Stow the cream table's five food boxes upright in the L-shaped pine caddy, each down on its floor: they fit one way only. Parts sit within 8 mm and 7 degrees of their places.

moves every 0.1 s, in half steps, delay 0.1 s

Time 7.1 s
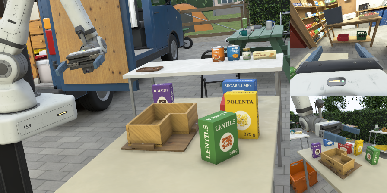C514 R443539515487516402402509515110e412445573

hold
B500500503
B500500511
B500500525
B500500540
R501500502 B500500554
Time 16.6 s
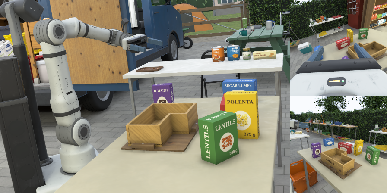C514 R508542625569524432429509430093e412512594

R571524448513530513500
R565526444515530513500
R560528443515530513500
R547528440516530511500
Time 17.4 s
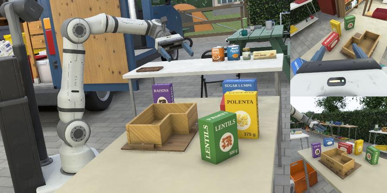C514 R532552602531549419406505467090e432514606

R561532448518530506500
R561532448518530504500
R561536448518528504500
R559538446518528501500
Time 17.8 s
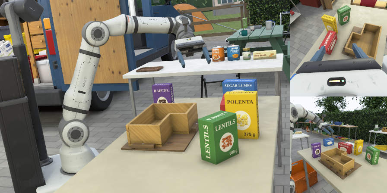C514 R545560590509562422401503490090e451520608

R559540446518530501500
R561546445520530500500
R559554446519528498500
R552562447516524498500
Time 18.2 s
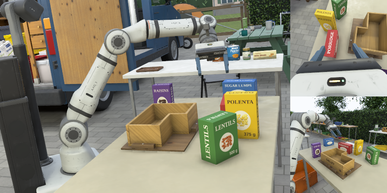C514 R558569579492573432401501513090e471531604

R542566452514520499500
R523556464509512498500
R506542478503506500500
R498522491500502500500
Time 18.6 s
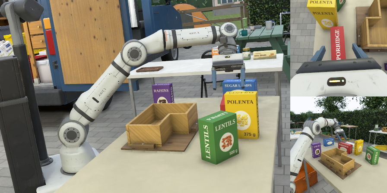C514 R567582568483580442404500528090e485542598

hold
hold
hold
hold
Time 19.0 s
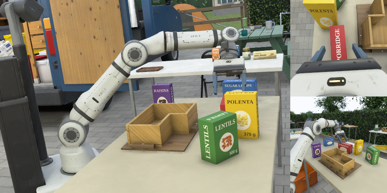C514 R567585567482580442404500529090e485542598

R499510496
R499522488500498497500
R496532482
R494532482502500499495
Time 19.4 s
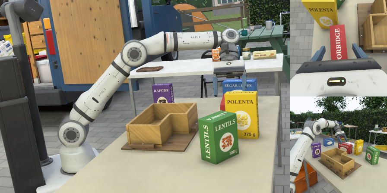C514 R567588566483580442404501529090e484541597

R496528485
R497518490
R498508497500500500495
hold
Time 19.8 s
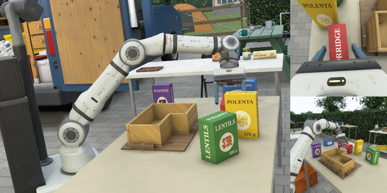C514 R566594563483580443404501529085e483540596

R500498500500500500495
hold
R500500500500500500495
hold
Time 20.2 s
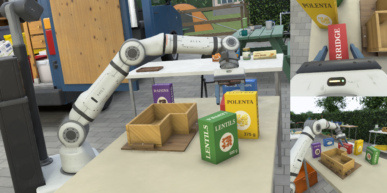C514 R566594563483580443404501529075e483540596

R500500500500500500495
hold
R500500500500500500495
hold
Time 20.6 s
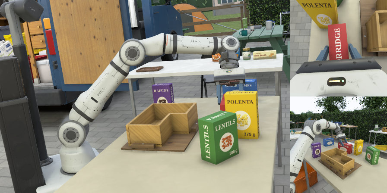C514 R566594563483580443404501529065e483540596

R500500500500500500495
hold
R500498500500500500495
hold
R500498500500500500495
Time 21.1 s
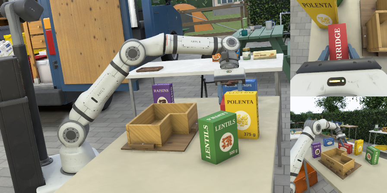C514 R566594563483580443404501529057e483540596

hold
hold
hold
R498498501500500500504
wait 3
R500478500
R498456501500498500500
R488436501499490498500
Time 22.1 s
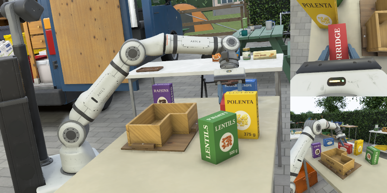C514 R566593563483580443404500529057e483540596

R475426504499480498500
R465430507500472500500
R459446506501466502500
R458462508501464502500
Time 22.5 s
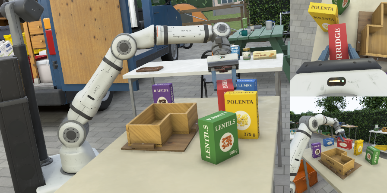C514 R561577564493580441401501512057e469529597

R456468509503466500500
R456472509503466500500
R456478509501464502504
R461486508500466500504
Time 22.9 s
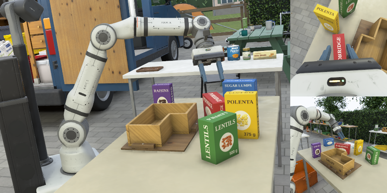C514 R553571565507581442401500489051e456521597

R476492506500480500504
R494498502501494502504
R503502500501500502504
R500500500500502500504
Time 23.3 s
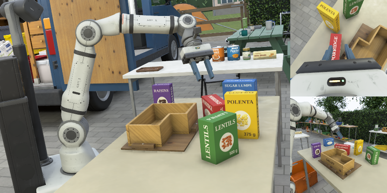C514 R547569567516581444404500473039e445517597

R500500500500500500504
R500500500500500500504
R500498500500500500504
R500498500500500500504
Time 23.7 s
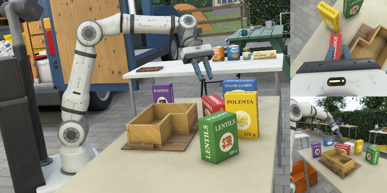C514 R547570566516581444404500473027e445517597

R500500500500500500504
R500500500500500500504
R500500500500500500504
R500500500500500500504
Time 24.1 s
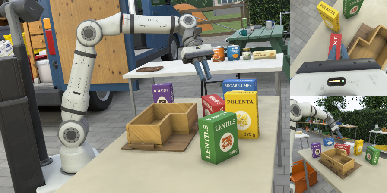C514 R547569567516581444404500473015e445517597

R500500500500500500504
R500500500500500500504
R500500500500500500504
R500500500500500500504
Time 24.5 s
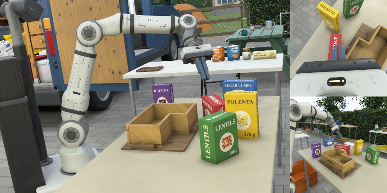C514 R547569567516581444404500473003e445517597

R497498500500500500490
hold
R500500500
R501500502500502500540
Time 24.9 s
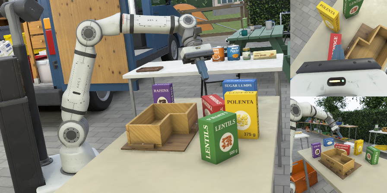C514 R547569567516581444404500473000e445517597

R506508508499506498540
R512518519499512498540
R521538524497518500540
R527558525497524500540
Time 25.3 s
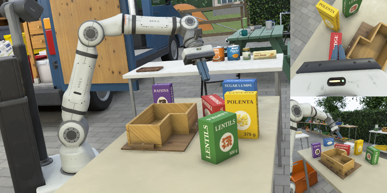C514 R549572569513581442402500479011e451519598

R523562513497518500540
R512550496500510500540
R501528489502504499540
R499512493500500500540
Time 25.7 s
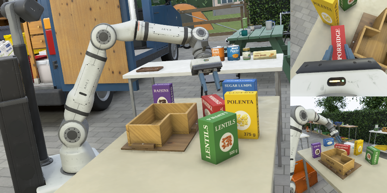C514 R553583571506580440400500490042e458522599

R499502498500500500539
hold
hold
hold
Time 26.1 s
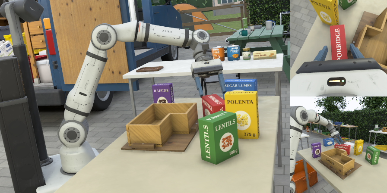C514 R553585570506580440400500491078e458522599

hold
R501510494500498500500
R502520486
R501530482
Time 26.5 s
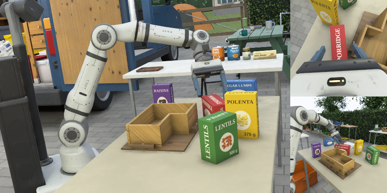C514 R553586570506580440400500490090e458522599

R501532482500500500495
R502526486
R501516492500500500495
R502506496499500498495
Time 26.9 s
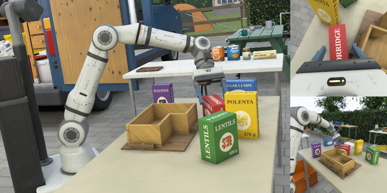C514 R553592566506580440401500490085e459523597

hold
R500500500500500500495
hold
R498500501500500500495
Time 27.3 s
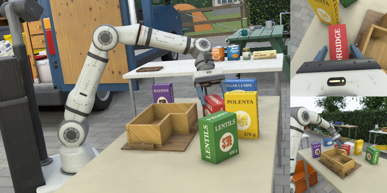C514 R554593566507580440401501490075e460523597

hold
R500498500500500500495
hold
R499500498500500500495
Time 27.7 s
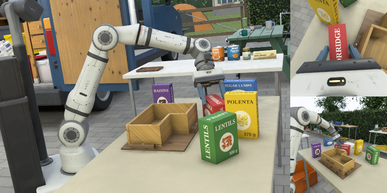C514 R554593566507580440401501490065e460523597

hold
R500500500500500500495
hold
R500500500500500500495
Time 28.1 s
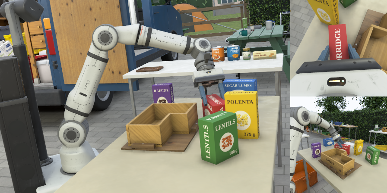C514 R553593566507580440401501490058e459523597

hold
R500500500500500500495
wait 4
R500502500
hold
hold
R500482500
R500458500
R497426500499496498500
R493406501499494498500
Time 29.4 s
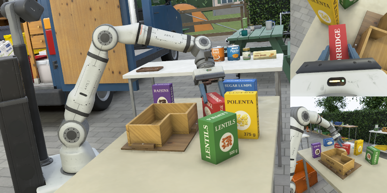C514 R554589566506580440401500490057e459523597

R485396504500486500500
R476402506500478500500
R463416508499472498500
R458432508500468500500
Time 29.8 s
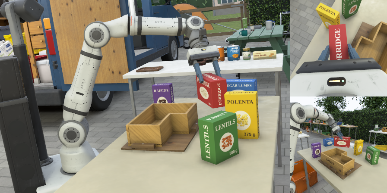C514 R550567566514580442403501477057e446517597

R456450509500464500500
R456466509500464500500
R455478510500466500500
R457486510501466502500
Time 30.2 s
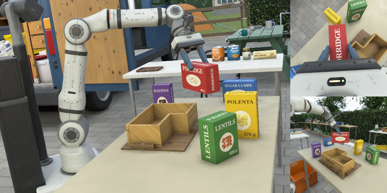C514 R540557568529580447412500452057e428513596

R456492512501466502500
R455496510500466500500
R455502510499464498500
R456508512500464500500
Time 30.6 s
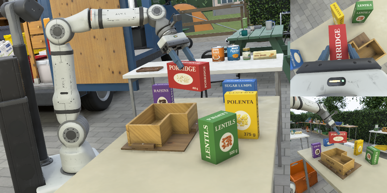C514 R532556570540580456426500433057e415512596

R454512513500466500500
R453518511499466498500
R450526511499466498500
R453532511497468500500
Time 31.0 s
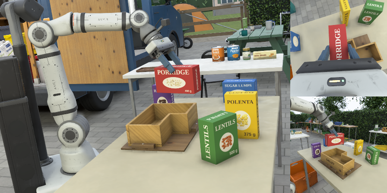C514 R522560573551580468447500415057e399513597

R466536509498476501500
R481534505500486500500
R493520501500494500500
R496504501
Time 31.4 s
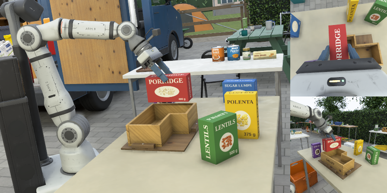C514 R514568575557579477463500407057e389515599

hold
hold
hold
R497506502498500494500
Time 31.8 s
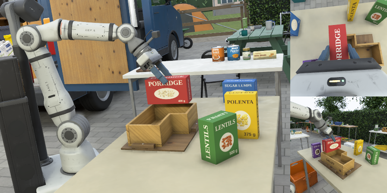C514 R514568575557579478464500407057e389515599

R495512506497500490500
R494514505
R498514501
R498510501
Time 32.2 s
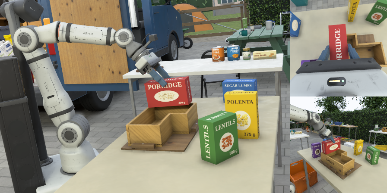C514 R513571575560576477464500407057e386515599

R494508502
R496510501
R500516500502500503500
R504524499503500508500
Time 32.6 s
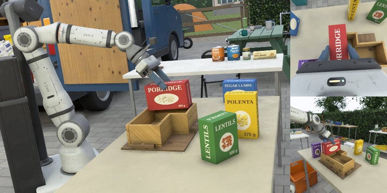C514 R513575576559577477464500407057e387515599

R507536499502500509500
R507544502502500506500
R504548505501500502500
R500540503
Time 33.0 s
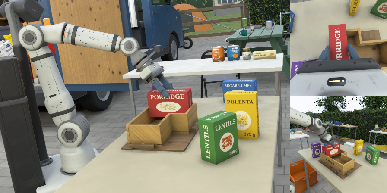C514 R514583576556580478464500407057e391514598

R498528501
R498518501
R498512501
hold
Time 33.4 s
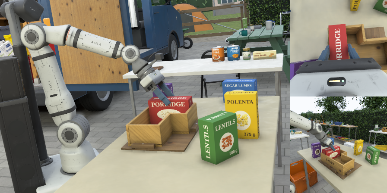C514 R514589576556580478464500407057e393514598

hold
R500502500500500500515
hold
hold
hold
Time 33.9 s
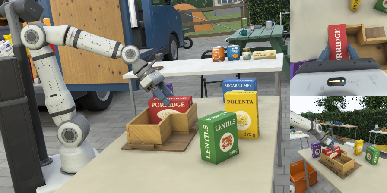C514 R514589576556580478464500407062e394514598

hold
hold
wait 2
R492484503
R483466508
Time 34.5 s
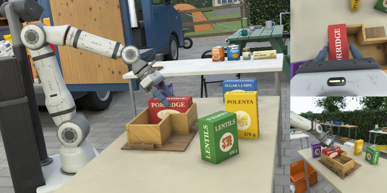C514 R514589576556580478464500407072e394514598

R483454514
R495454519500502503518
R527464532
R559476543500500500500
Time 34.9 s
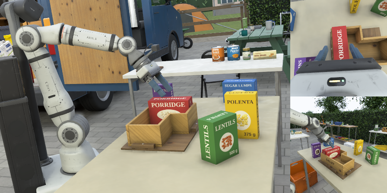C514 R514579581555580478463500407073e390514597

R576486549502500499500
R577490554502502499500
R566492562501502502500
R553494568
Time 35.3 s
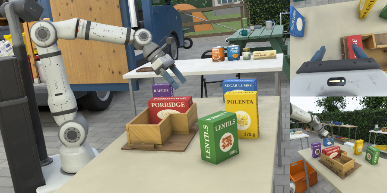C514 R528577591555580477462500408090e403512595

R559494566502502499500
R573498562502502499500
R583502562500504500500
R582500560
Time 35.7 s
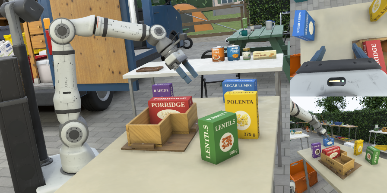C514 R542576605554581477460500408090e419512597

R584502559500504500500
R585504558
R584506559499504498500
R583506557
